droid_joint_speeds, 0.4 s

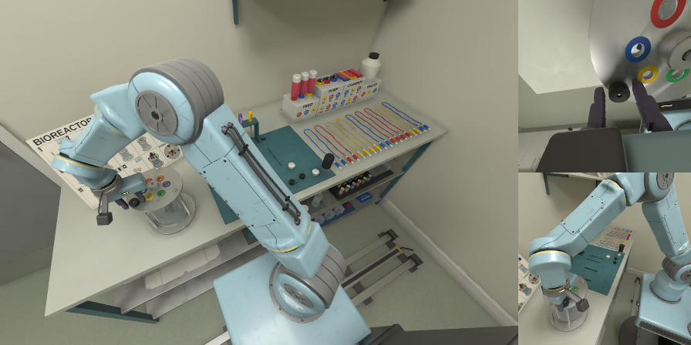R joints -28 35 22 96 -32 61 37, 451 360 189, 0 0 -100, 5 -100 0, 36. Torso joints 528. Base. Camera 8 151 710, 56 -28 -78, -45 -90 0

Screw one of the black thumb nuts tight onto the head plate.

[0.33, 0.03, 0.50, 0.14, -0.35, 0.03, -1.82, 0.50, 0.000, 0.000, 0.000, 0.000]
